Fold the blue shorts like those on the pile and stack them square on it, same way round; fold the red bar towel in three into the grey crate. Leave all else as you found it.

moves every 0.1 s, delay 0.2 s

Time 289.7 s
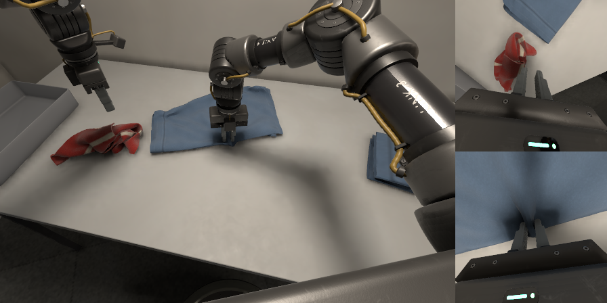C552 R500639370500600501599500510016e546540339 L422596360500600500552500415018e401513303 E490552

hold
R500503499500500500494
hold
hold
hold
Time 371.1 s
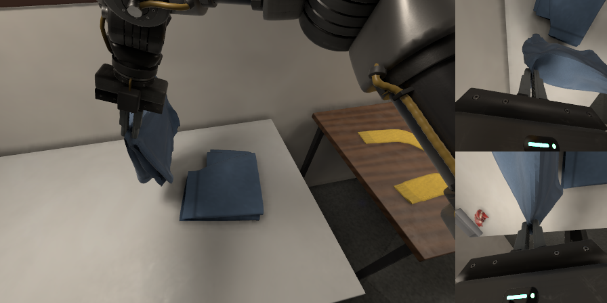C548 R447579332465593490593536506009e532513317 L442576384498599513507513401005e429506313 E497548

R494498500499501501500 L497498501
hold
hold
L500499500
hold
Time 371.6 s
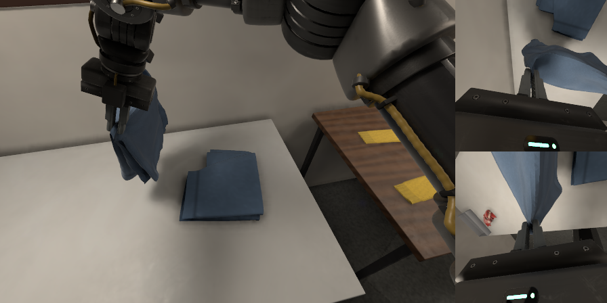C548 R441578333461591489592539501009e527514316 L439575385496599514503514401005e428506312 E497548

hold
hold
hold
R501501500 L500501499
R501507500e501506500 L501507499e502508500
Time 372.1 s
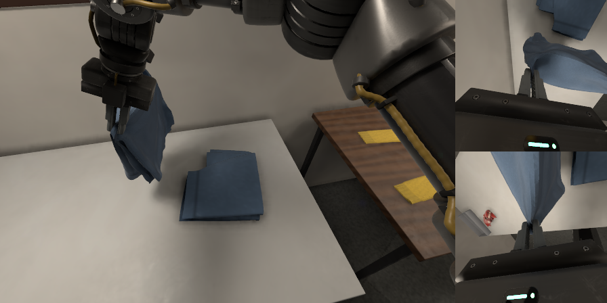C548 R441578333461591489592539501009e527514316 L438575385496599514503514401005e428506312 E497548

R500515500e501515500 L500515500e503517500
R500523499e501523500 L500523500e502524501
R500527500e501526502 L500527500e499525501
R500529500e501527502 L500529500e498526501
R500526500e501525501 L500525500e499524501
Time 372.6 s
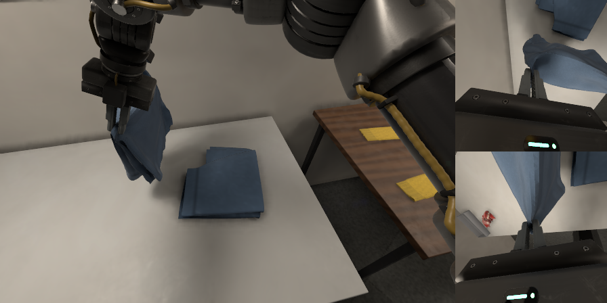C548 R441578333461591489592539501009e528516316 L438575385496599514503514401005e428507313 E497548

R500521499e501522500 L500521499e501522500
R501515499e500518498 L501515499e504520499
hold
hold
hold
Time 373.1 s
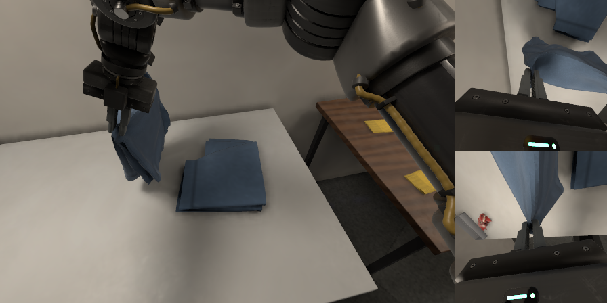C548 R441579333461591489592539501009e528514316 L438576385496599514503514401005e428506313 E497548

L500500499
hold
hold
R500500499
hold
